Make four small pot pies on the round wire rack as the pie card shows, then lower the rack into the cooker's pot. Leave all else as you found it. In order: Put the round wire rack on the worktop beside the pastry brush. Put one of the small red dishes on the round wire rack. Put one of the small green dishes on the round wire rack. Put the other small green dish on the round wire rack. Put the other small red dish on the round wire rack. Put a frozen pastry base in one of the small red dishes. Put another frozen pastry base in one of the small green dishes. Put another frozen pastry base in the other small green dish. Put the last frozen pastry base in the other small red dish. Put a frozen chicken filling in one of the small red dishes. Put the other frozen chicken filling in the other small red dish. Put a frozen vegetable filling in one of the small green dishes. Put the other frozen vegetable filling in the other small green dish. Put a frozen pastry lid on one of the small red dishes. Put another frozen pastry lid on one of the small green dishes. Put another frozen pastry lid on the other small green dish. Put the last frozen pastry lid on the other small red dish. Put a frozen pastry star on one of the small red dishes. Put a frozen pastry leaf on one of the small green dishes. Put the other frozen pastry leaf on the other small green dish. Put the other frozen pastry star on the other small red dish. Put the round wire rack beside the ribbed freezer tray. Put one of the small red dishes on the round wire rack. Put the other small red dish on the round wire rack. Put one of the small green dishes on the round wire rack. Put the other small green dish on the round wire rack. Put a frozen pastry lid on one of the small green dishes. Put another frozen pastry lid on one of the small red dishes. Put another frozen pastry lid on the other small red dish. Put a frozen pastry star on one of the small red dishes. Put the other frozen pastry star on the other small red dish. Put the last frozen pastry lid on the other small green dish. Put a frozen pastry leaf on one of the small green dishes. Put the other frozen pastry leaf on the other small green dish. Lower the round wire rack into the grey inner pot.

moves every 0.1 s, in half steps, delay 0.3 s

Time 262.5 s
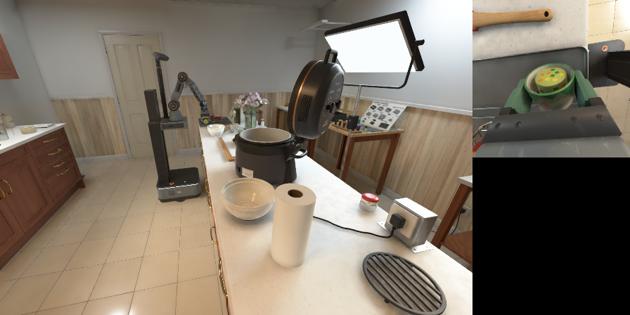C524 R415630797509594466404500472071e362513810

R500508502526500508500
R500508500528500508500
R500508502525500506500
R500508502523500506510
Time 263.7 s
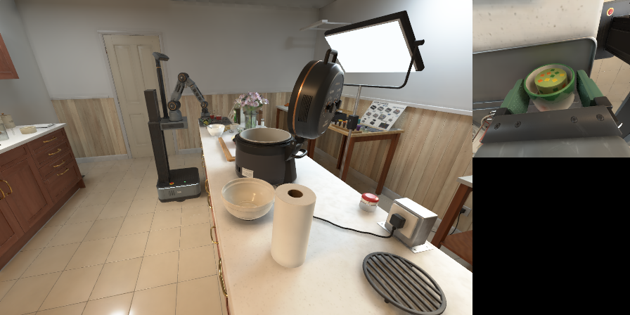C524 R415633798500600500404500472081e366515804

R500498500534500511500
R500498500536500510500
R500498502536500508500
R500498502534500509500
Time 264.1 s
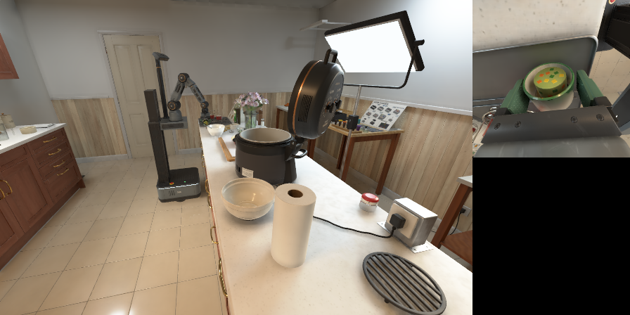C524 R415633798495599516404499472081e368516800

R502498500534500511500
R502496500534500511500
R500498500534500511500
R500498500534500509500
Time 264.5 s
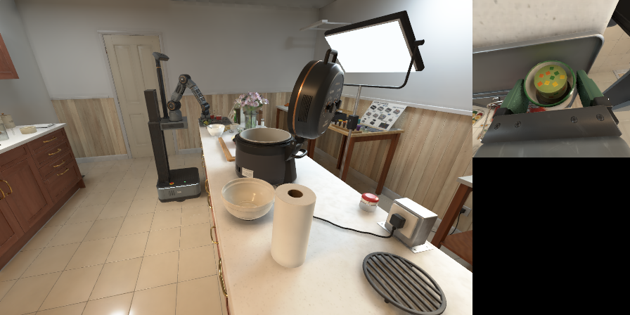C524 R415633798488591540404500472081e372519794

R500498498534500509500
R500498498534500511500
R500500500534500511500
R500500500534500511500
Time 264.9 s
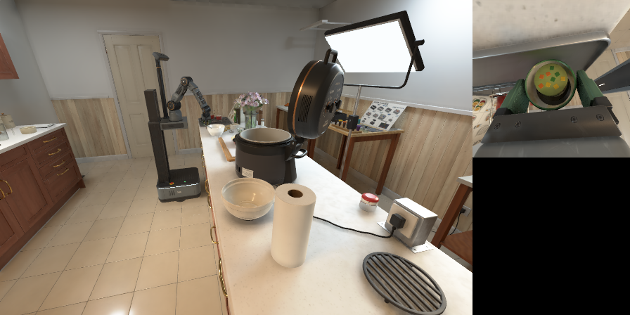C524 R415632798483577561404500472081e378525788

R500500498534500511500
R500498498532500509500
R500500500521500505500
hold
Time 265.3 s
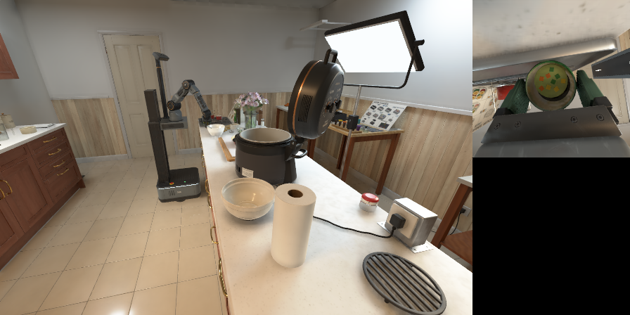C524 R415632798477558578404500472081e383533781

hold
R500500500
R500500500500500500483
hold
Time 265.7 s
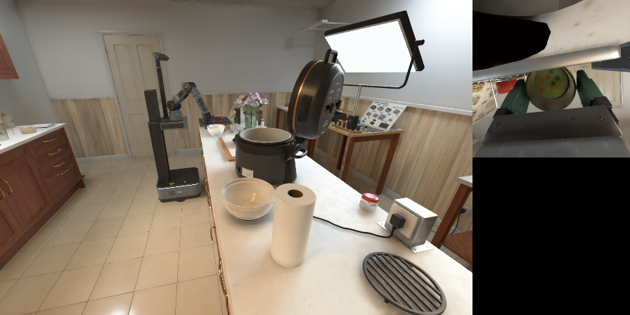C524 R415632798476550583404500472081e385536779

hold
hold
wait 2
R500498500498500500492
R500496500492500499500
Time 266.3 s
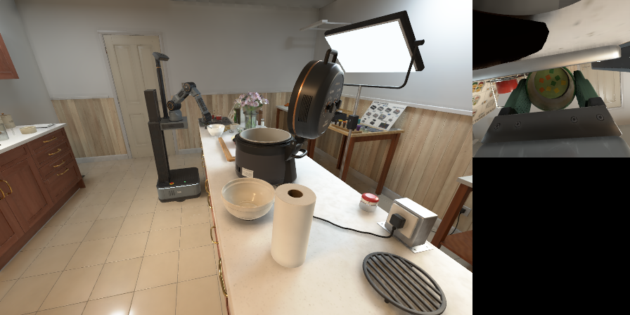C524 R415632798476550583404500472072e385536779

R500492500483500497500
R500490500477500494500
R500492500472500492500
R500492500472500490500
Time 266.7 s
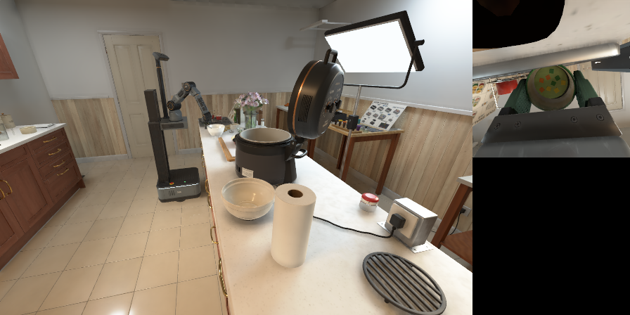C524 R415631798477555580404500472072e384534780

R500492500472500490500
R500494500472500492500
R500496500472500492500
R500496500472500492500
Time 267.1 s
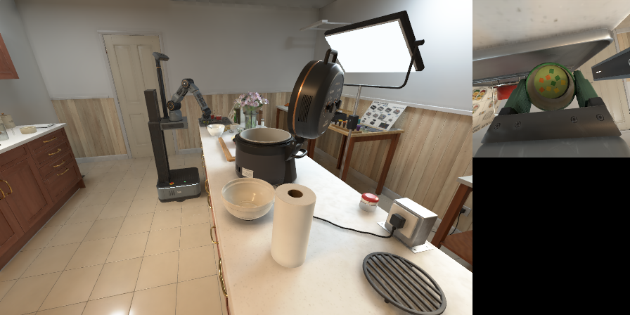C524 R415630798481572567404500472072e378526786

R500498500470500491500
R500498500470500491500
R500498500472500492500
R500498500472500492500
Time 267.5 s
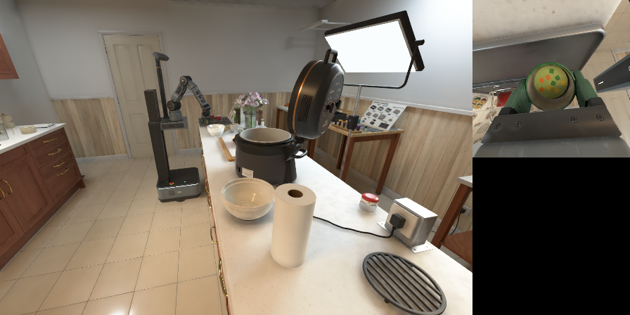C524 R415630798485585550404500472072e373520792

R500500500472500492500
R500500500472500492500
R500502500472500492500
R500502500470500493500
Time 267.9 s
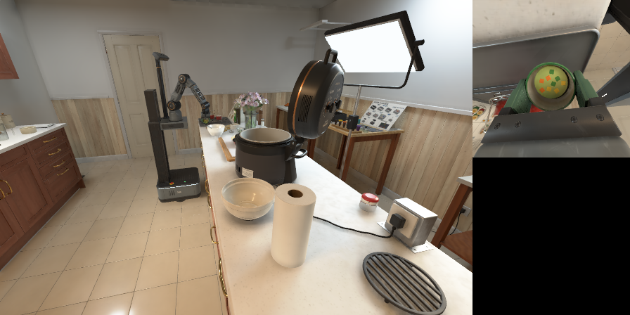C524 R415629798491594532404500472072e368516797

R500504500470500493500
R500504500472500492500
R500504498472500490500
R500504498472500490500
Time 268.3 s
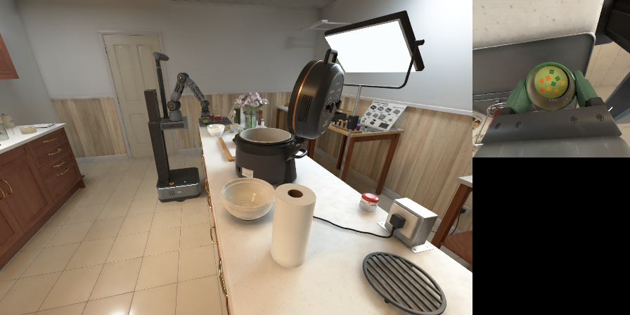C524 R415630798496599511404499472072e365514802

R500506500472500490500
R500506500470500493500
R500506500470500493500
R500506500470500493500
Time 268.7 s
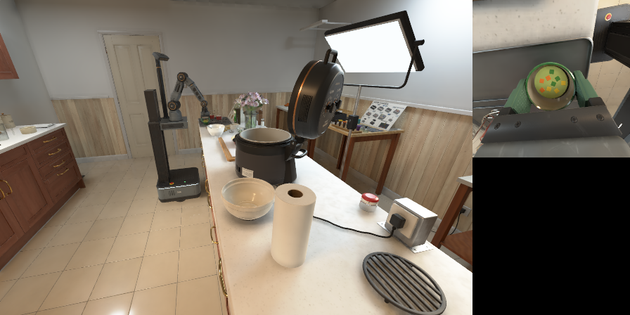C524 R415632797503600491404500472072e363513806

R500508500472502490500
R500508500472502490500
R500510500472500490500
R502510500474500492500
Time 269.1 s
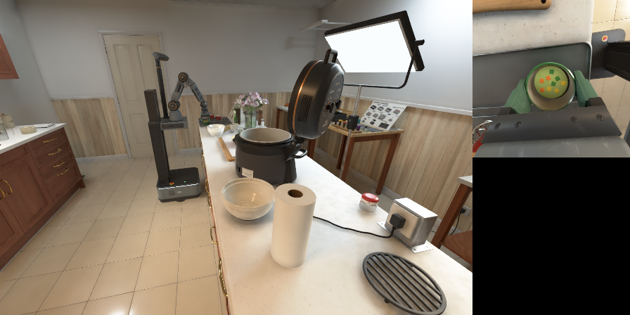C524 R415633797508595470404499472072e365514810

R502508500481500493500
R502504500489500496500
R500504500496500499513
R500504500
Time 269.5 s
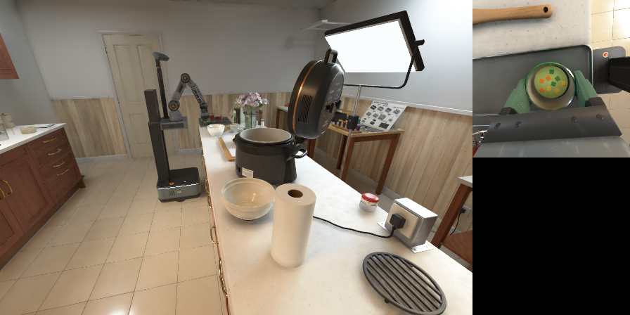C524 R415635797513588454404500472072e369516814

hold
hold
hold
hold
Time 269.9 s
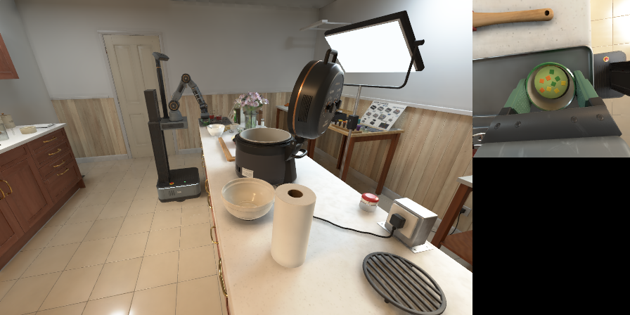C524 R415635797514586452404500472072e369517815

R500498498502500500500
R498498498515500504500
R498496500528500510500
R500494500534500511500
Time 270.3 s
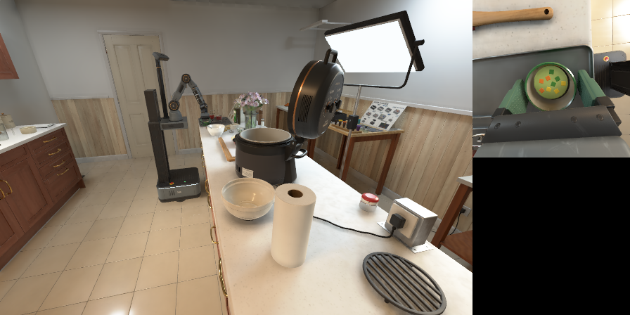C524 R415636797514587452404500472085e370517815

R500492500534500511500
R500492500534500511500
R500492500534500511500
R500492500536500510500
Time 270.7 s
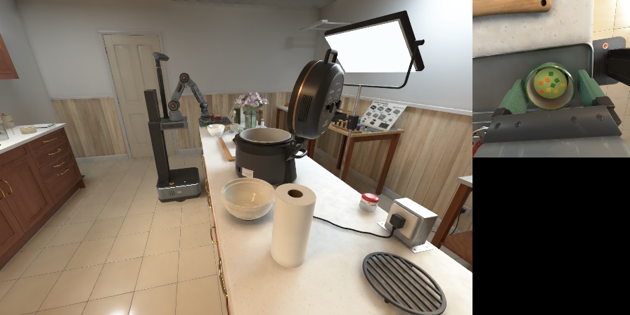C524 R415634797508596472404500472085e366515810

R500492502534498509500
R500494502521498505500
hold
R500500502502500502500
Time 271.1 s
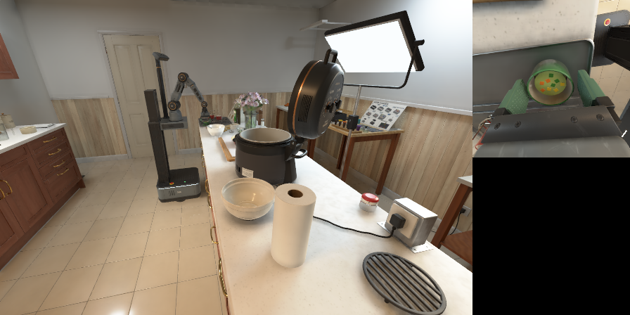C524 R415633797501600497404500472085e365514804

hold
hold
R500500500500500500481
hold
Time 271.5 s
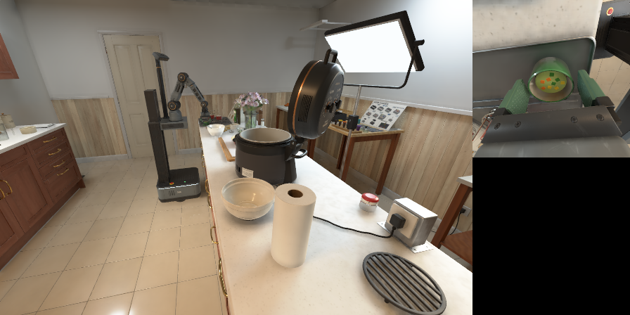C524 R415632797500600500404500472085e365514804

hold
hold
hold
hold
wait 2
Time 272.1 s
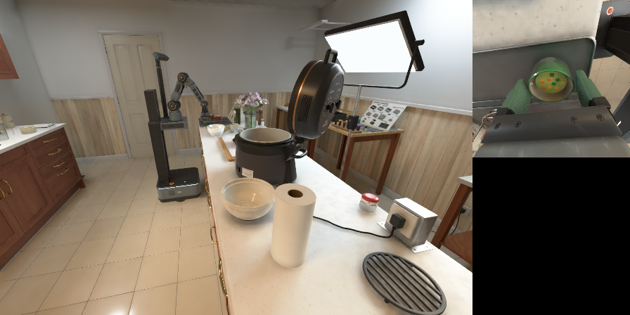C524 R415632797500600500404500472072e365514804

R500498500
R498480500
R498454500
R498428500
R500410502
R506398513500502500500
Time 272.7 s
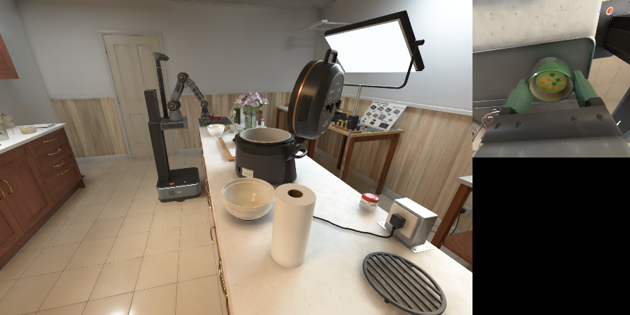C524 R415630797500600500404500472071e361512804

R513400528500506500500
R523420555500514500500
R533444580500520500500
R540468597500522502500
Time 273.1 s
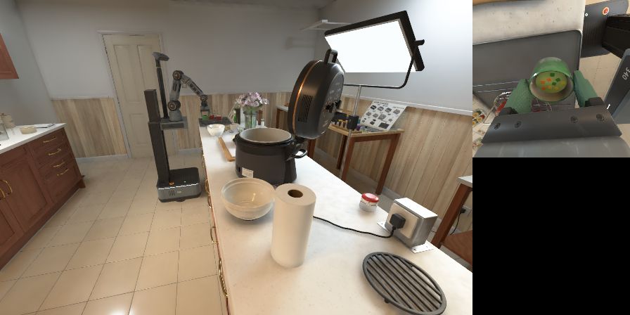C524 R416611799500600500404500473071e348508806

R543486602500524500500
R545496602500524500500
R545498602502524500500
R545500604502526500500
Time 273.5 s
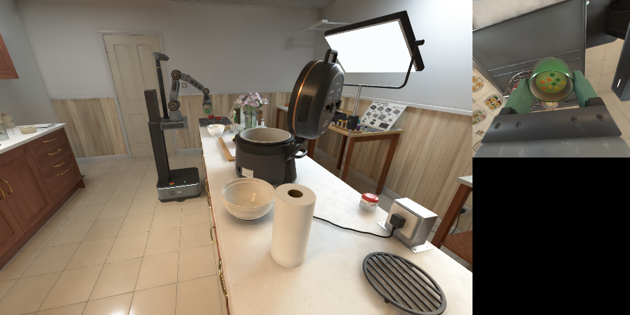C524 R423600816499600500401499487071e351509810

R543502604502526500500
R543504604502524500500
R543510602500524500500
R542528597500524500500
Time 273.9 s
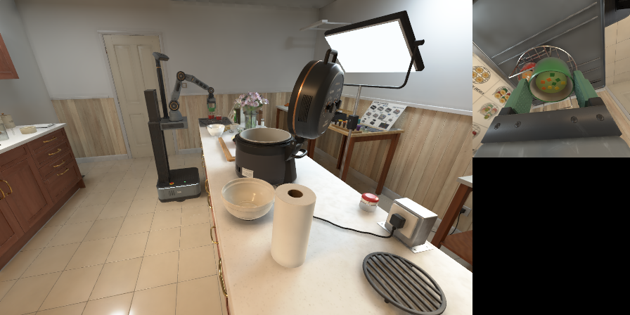C524 R433600837499600500400500505071e361513818

R539548589502522498500
R526572563502514498500
R514586536502508500500
R507580515
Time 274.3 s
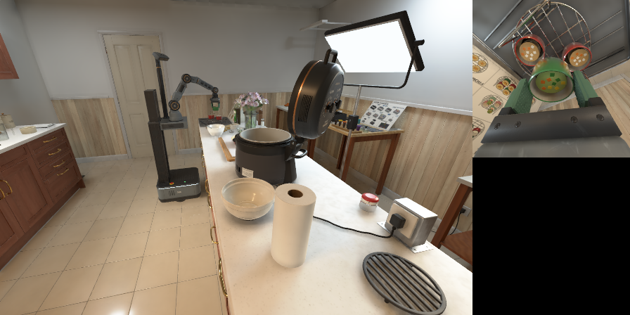C524 R441604858499600499403499522071e372521828

R503564504500502500500
R500536498
hold
hold
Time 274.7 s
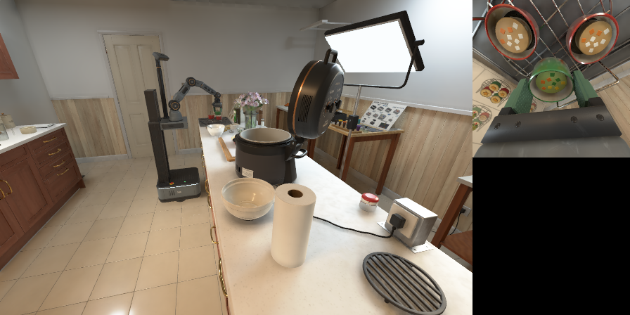C524 R444620865500600500404500528071e379528832

hold
R502510500
R504522497
R504522497
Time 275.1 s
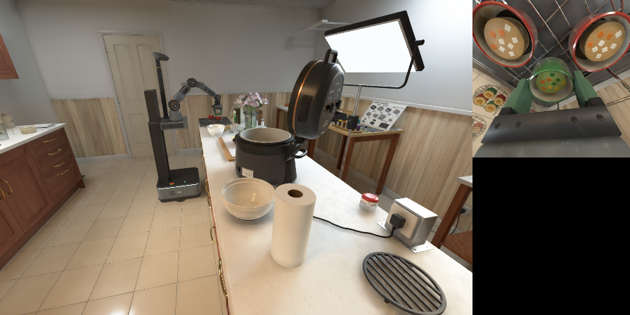C524 R444623865500600500404500528071e379528833

R502516498500498500510
R500506500500498500507
hold
hold
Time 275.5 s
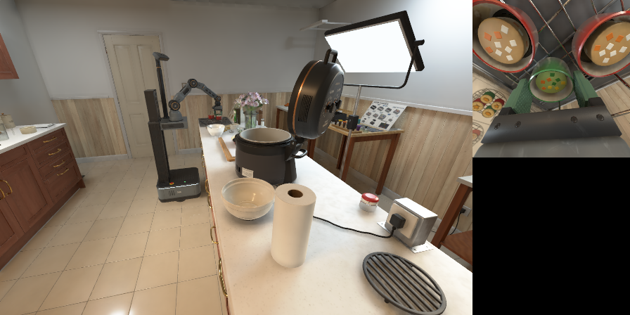C524 R445627864500600500404500527071e381530833

hold
hold
R500496500
R500474498
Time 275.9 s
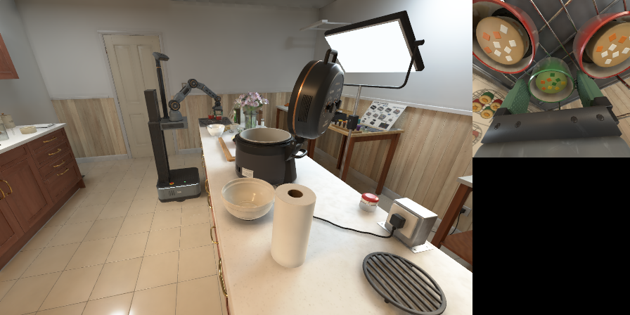C524 R445627865500600500404500527078e381530833

R498448490500498500500
R499432466500492500500
R498430439500484500504
R497442417500476500500
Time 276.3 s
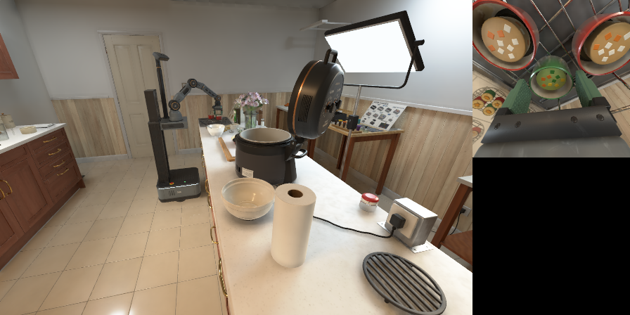C524 R445622864500600500404500527078e379528832

R496460401500472500500
R497476393500470500500
R496486389500470500500
R496492387500468500500
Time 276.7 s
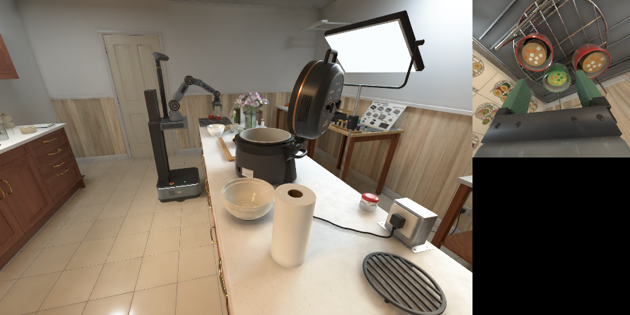C524 R444609848500600500401500511082e373520823

R496498389498468500500
R498504389498468500500
R498506389498470500500
R498508387498470500500
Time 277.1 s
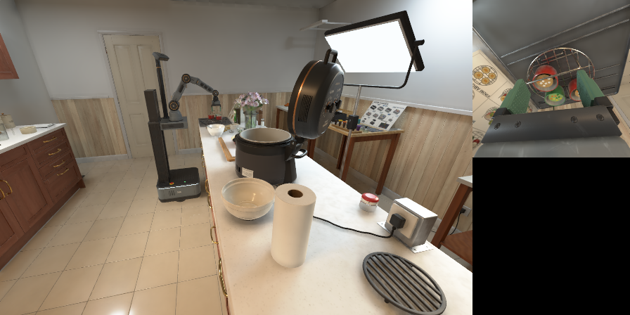C524 R443607824500600501401500488082e369516814

R496508389498468500500
R496512389500468500500
R496512389500470500500
R498512389498470500500
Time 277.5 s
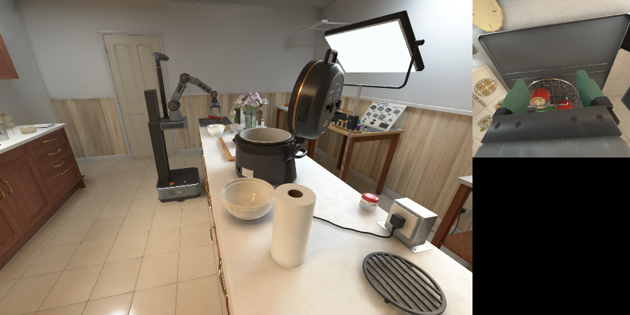C524 R442609801500600500406500466082e369516806

R499512391498468500500
R496514389498468500500
R496514389500470500500
R496514389500470500500
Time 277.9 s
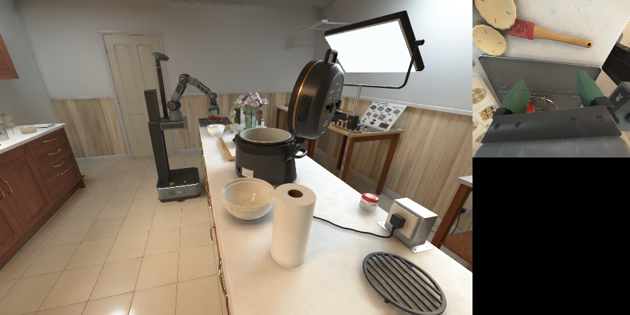C524 R441611778500600500416500445082e371518797

R499516391498468498500
R499518393498470498500
R498518399498472500500
R497520417498476500500
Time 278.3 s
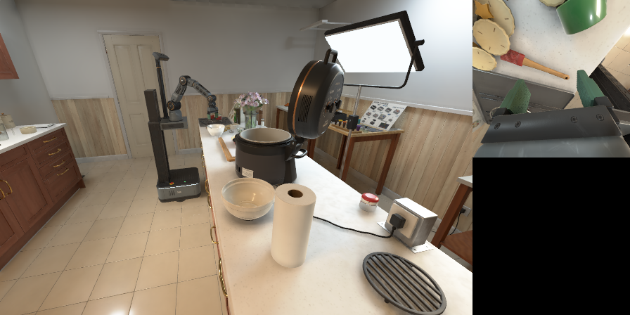C524 R440614754500600501431500428082e374523787

R498520439500482500500
R501514469
hold
R500500500
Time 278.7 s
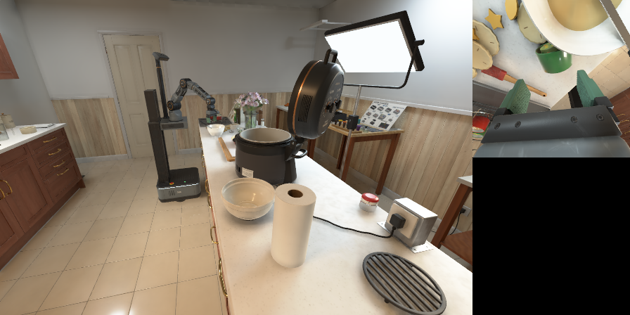C524 R440619736500600501445500417082e377529778

hold
R500502500
R502514502498498500500
R500528502
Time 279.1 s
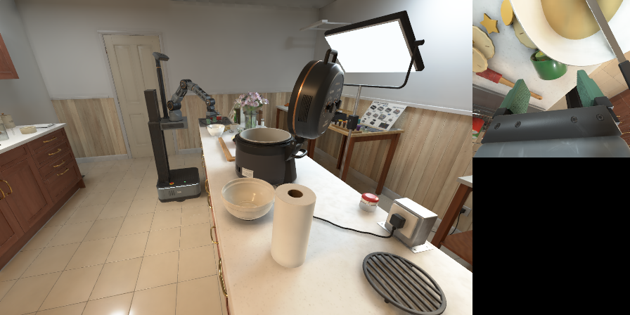C524 R440619735500600501445500416082e377530777

R500542502500498500500
R500550500500498500500
R500550500500498500500
R500540500
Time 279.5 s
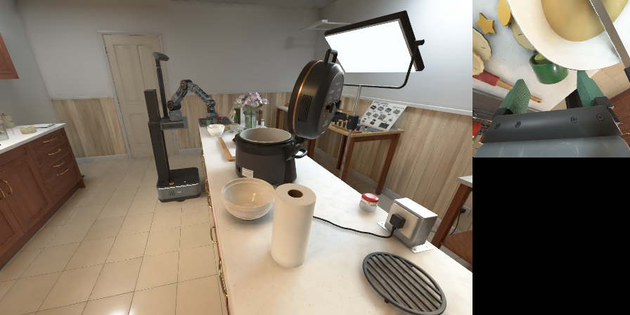C524 R440624735500600500446500416082e379532776

R500528500
R502516500
R502508500
hold
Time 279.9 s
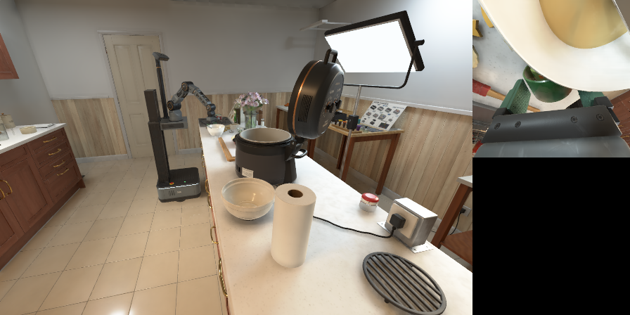C524 R440633735500600500447500415082e382535774

R500500500
R500500500500498500482
hold
hold
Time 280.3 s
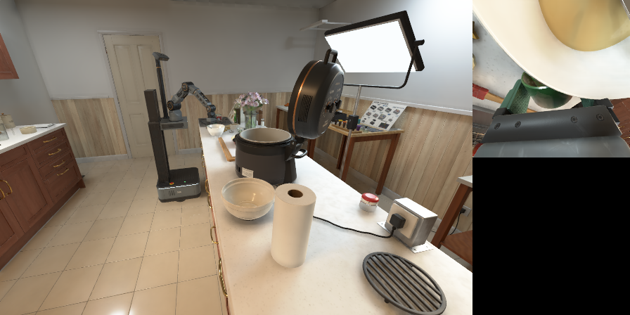C524 R440634735500600500447500415082e382536774

hold
hold
hold
R498500502500500498500
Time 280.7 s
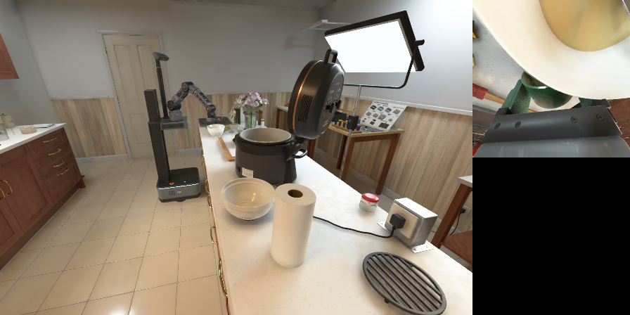C524 R440634735500600500448500415071e382536774

R495496505494500487493
R491490508486500478500
R489488510483500472500
R492488511483500472500
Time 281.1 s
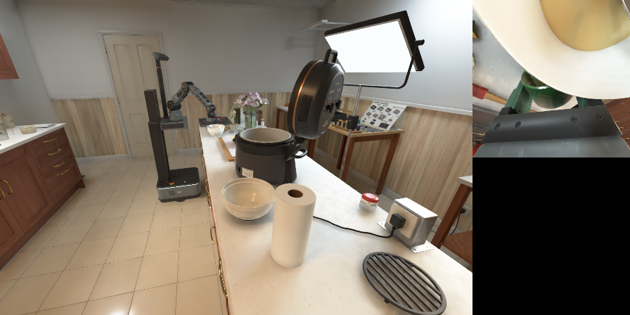C524 R440634736503600498447500415071e381534775

R492490511483500472500
R488488516483500472500
R479484532489500482500
R471482549494502491500
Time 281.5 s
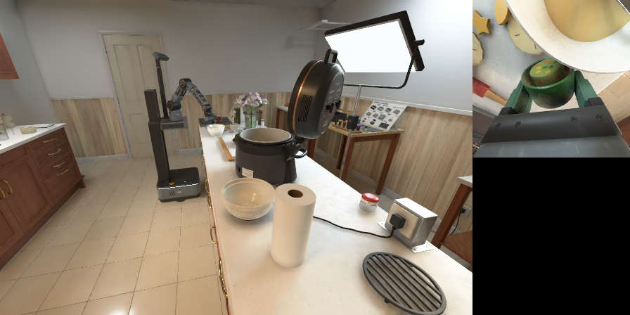C524 R438632738523596486447500415071e374526780

R468482564498508498500
R467486570500516500500
R469490572500524500500
R471492574500530500500
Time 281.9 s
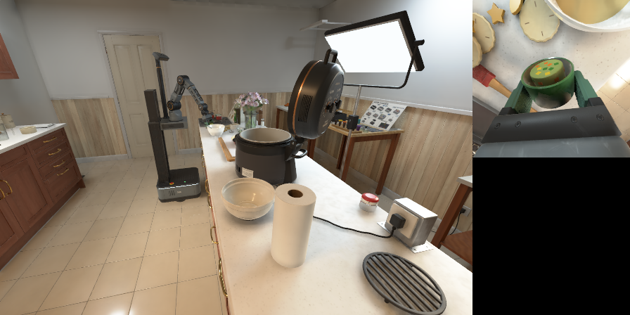C524 R432628748532593479445500416071e368519787

R475494573500532500500
R475498571500534500500
R477500569500534500500
R479500568500534500500
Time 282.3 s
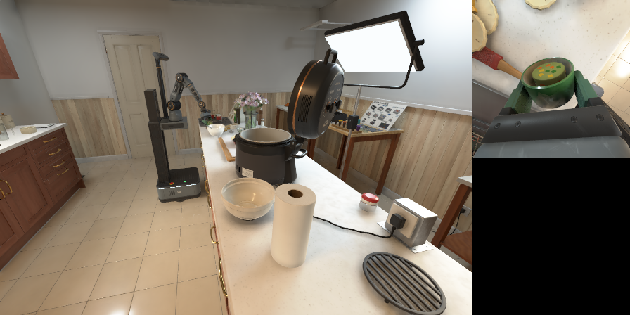C524 R426627763527593474430500428071e363514796

R479500568500534500500
R479502570502534500500
R477506573502532500500
R475506573502530500500
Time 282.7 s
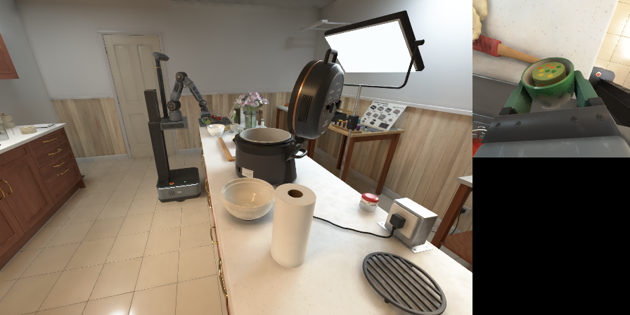C524 R422627778520593467415499447071e361513803

R478508566500526500500
R481510558500520500500
R485514545
R489516530502504500500
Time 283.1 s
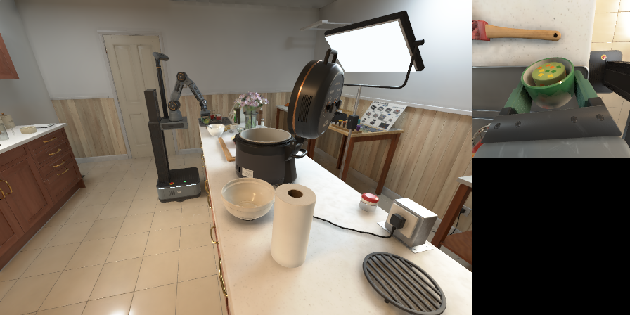C524 R417628793512593464406500467071e361512809

R494512513
hold
hold
hold
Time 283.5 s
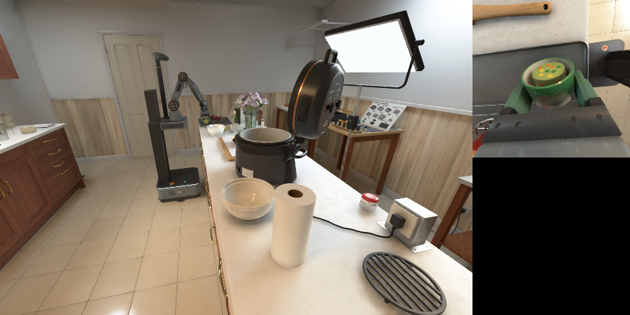C524 R414631799511593464404500472071e363513812

R500500502511500504500
R500502502519500507500
R500504502526500508500
R500504502526500508500
R500506502525500506500
